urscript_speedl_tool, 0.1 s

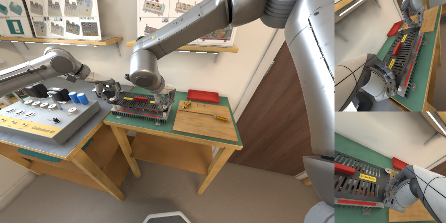R -13 322 408, 0 100 0, 58 0 81, 18, tips 16 34 134, 26 68 136, 7 68 135, -11 47 60. L -283 322 470, -1 100 -1, -80 -1 -60, 18, tips 16 -35 134, 26 -68 135, 6 -69 135, -12 -47 60. Base. Head -5 41. Camera 420, 0 65 76, 100 0 0

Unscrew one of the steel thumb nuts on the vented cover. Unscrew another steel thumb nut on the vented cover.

speedl(in_tool([-0.003, 0.000, -0.001, 0.01, 0.02, -2.09]), a=5) # right
rq_move(248) # right
set_thumb([0.010, -0.002, 0.001]) # right
set_index([0.000, 0.000, 0.000]) # right
set_middle([0.000, 0.000, 0.000]) # right
set_ring([0.000, 0.000, 0.000]) # right
speedl(in_tool([0.000, 0.000, 0.000, -0.02, -0.01, -1.88]), a=5) # left
rq_move(248) # left
set_thumb([0.000, 0.000, 0.000]) # left
set_index([0.000, 0.000, 0.000]) # left
set_middle([0.000, 0.000, 0.000]) # left
set_ring([0.000, 0.000, 0.000]) # left
set_base([0.000, 0.000, 0.00])
set_head([0.00, 0.00])
